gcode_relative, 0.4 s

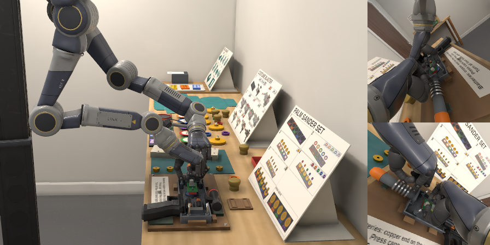R 412 -233 36, 8 -2 -100, 96 -26 8, 5, tips 18 32 107, 18 62 108, 6 44 72, -10 40 66, -22 40 59. L 438 -176 45, -10 -37 -92, 24 89 -39, 0, tips 21 -44 80, 17 -51 125, 6 -44 74, -10 -40 66, -22 -39 59. Base. Camera -35 -1525 614, 30 92 -27, 95 -30 1

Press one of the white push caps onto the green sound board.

T1 G91 G1 X-0.6 Y0.1 Z-11.4 A0.0 B0.0 C0.0 S5.6
T1 M100 (middle) 0.2 -0.1 1.5
T1 M100 (little) 0.8 -1.0 0.7
T2 M100 (index) 0.0 1.2 -0.1
